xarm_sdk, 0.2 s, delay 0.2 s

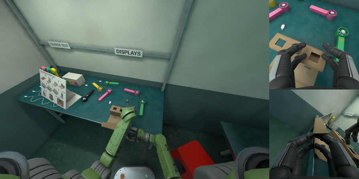R 376 62 42, 30 95 -12, 80 -18 57, 0, tips 19 -6 146, 18 6 145, -18 6 146, -18 -6 145. L 545 46 99, 68 6 -74, 9 -100 0, 45, tips 18 30 147, 18 -31 147, -18 -30 147, -18 31 147. Base. Camera 108 0 767, 71 -1 -70, -2 -100 0
right.set_servo_cartesian([375.8, 62.0, 41.6, 101.6, -54.1, 153.1])
right.set_gripper_position(0)
right.move_thumb(18.7, -5.9, 145.7)
right.move_index(18.4, 5.5, 145.4)
right.move_middle(-18.4, 5.6, 145.8)
right.move_ring(-18.4, -5.8, 145.5)
left.set_servo_cartesian([545.4, 46.5, 98.7, 179.8, -42.7, 5.6])
left.set_gripper_position(301)
left.move_thumb(18.4, 30.1, 146.7)
left.move_index(18.4, -30.5, 146.7)
left.move_middle(-18.4, -30.1, 146.6)
left.move_ring(-18.4, 30.8, 146.6)
base.move(0.0, 0.0, 0.0)

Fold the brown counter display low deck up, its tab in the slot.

right.set_servo_cartesian([392.8, 55.9, 52.2, 127.3, -80.4, 122.7])
right.move_thumb(18.5, 25.4, 123.9)
right.move_index(18.4, -34.4, 113.5)
right.move_middle(-18.4, -35.7, 112.0)
right.move_ring(-18.4, 34.4, 113.4)
left.set_servo_cartesian([544.3, 47.1, 79.5, 180.2, -41.6, 5.4])
left.set_gripper_position(302)
left.move_thumb(18.4, 30.3, 146.9)
left.move_index(18.4, -30.4, 147.0)
left.move_middle(-18.4, -36.0, 148.6)
left.move_ring(-18.4, 46.9, 149.1)
base.move(-0.1, 0.0, 0.0)
